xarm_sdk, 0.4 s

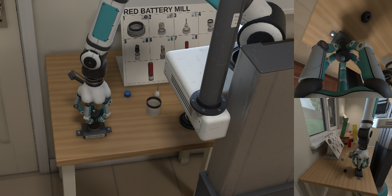R 297 385 85, 0 0 -100, -33 -94 0, 36, tips 0 -27 146, 25 -8 146, 15 21 146, -15 21 146, -24 -8 146. Base. Camera -730 631 1149, 68 -28 -68, -32 -95 8
arm.set_servo_cartesian([297.2, 385.2, 85.4, -179.9, 0.2, -19.4])
arm.set_gripper_position(194)
arm.move_thumb(0.0, -26.7, 146.4)
arm.move_index(25.4, -8.3, 146.3)
arm.move_middle(15.4, 20.7, 145.8)
arm.move_ring(-14.5, 20.9, 146.1)
arm.move_little(-24.3, -7.7, 145.6)
base.move(0.0, 0.0, 0.0)

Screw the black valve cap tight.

arm.set_servo_cartesian([297.9, 386.2, 85.4, -180.1, 0.2, -16.8])
arm.set_gripper_position(203)
arm.move_thumb(0.0, -27.8, 146.4)
arm.move_index(26.4, -8.2, 146.3)
arm.move_middle(16.3, 20.9, 145.8)
arm.move_ring(-14.7, 21.9, 146.1)
arm.move_little(-25.4, -7.7, 145.7)
base.move(-0.2, -0.2, 0.0)
